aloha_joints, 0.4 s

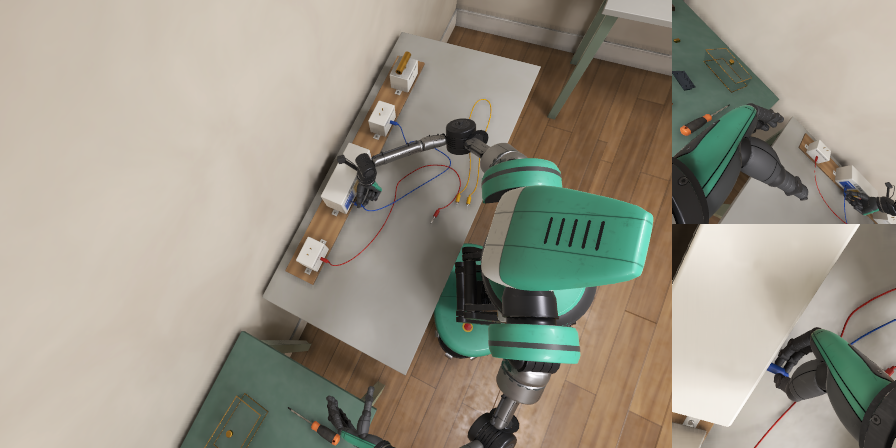R joints 41 51 -33 95 67 -92 145, 524 -265 58, 34 66 -67, -34 -58 -74, 7, tips 15 38 123, 24 61 125, 6 59 124, -10 43 56, -22 42 51. L joints 22 49 31 107 89 -86 61, 478 362 360, 21 -91 -36, -92 -31 25, 96, tips 15 12 123, 21 -106 124, 4 -106 125, -13 -107 122, -28 -104 102. Torso joints 253. Base. Camera 312 214 1402, 21 -28 -94, -98 -6 -20
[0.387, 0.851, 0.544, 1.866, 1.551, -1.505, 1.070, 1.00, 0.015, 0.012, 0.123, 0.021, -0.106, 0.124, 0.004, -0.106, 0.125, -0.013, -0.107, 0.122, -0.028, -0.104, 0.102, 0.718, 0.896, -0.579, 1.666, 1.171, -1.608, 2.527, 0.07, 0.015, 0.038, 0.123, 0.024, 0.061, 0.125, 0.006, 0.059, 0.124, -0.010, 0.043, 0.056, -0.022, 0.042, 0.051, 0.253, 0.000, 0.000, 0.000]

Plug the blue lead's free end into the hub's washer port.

[0.389, 0.852, 0.541, 1.864, 1.551, -1.504, 1.070, 1.00, 0.015, 0.012, 0.123, 0.021, -0.106, 0.124, 0.004, -0.106, 0.125, -0.013, -0.107, 0.122, -0.028, -0.104, 0.102, 0.741, 0.878, -0.586, 1.625, 1.164, -1.612, 2.506, 0.00, 0.016, 0.050, 0.119, 0.023, 0.054, 0.123, 0.005, 0.054, 0.122, -0.011, 0.042, 0.056, -0.022, 0.042, 0.051, 0.253, 0.000, 0.000, 0.000]
